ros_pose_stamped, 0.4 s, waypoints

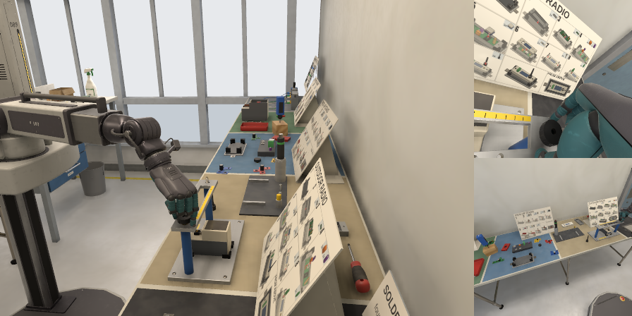R 675 -270 169, 0 -1 -100, 85 -53 0, 23, tips 15 18 122, 15 77 123, 7 35 83, -8 31 74, -19 32 68. Base. Camera 913 -995 587, -14 93 -34, 99 13 -3
pose: {position: {x: 0.6751, y: -0.2697, z: 0.1685}, orientation: {x: 0.876, y: 0.483, z: -0.004, w: 0.003}}
gripper: {position: 0.0229}
thumb: {thumb_x: 0.0149, thumb_y: 0.0178, thumb_z: 0.1218}
index: {index_x: 0.0150, index_y: 0.0766, index_z: 0.1228}
middle: {middle_x: 0.0065, middle_y: 0.0348, middle_z: 0.0829}
ring: {ring_x: -0.0080, ring_y: 0.0306, ring_z: 0.0739}
little: {little_x: -0.0185, little_y: 0.0317, little_z: 0.0679}
base: {forward: 0.0000, left: 0.0000, turn_left: 0.000}

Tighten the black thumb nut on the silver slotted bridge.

pose: {position: {x: 0.6752, y: -0.2707, z: 0.1692}, orientation: {x: 0.584, y: 0.812, z: 0.002, w: 0.005}}
gripper: {position: 0.0219}
thumb: {thumb_x: 0.0148, thumb_y: 0.0188, thumb_z: 0.1218}
index: {index_x: 0.0149, index_y: 0.0765, index_z: 0.1228}
middle: {middle_x: 0.0064, middle_y: 0.0359, middle_z: 0.0866}
ring: {ring_x: -0.0087, ring_y: 0.0312, ring_z: 0.0781}
little: {little_x: -0.0180, little_y: 0.0317, little_z: 0.0703}
base: {forward: -0.0001, left: 0.0004, turn_left: 0.000}
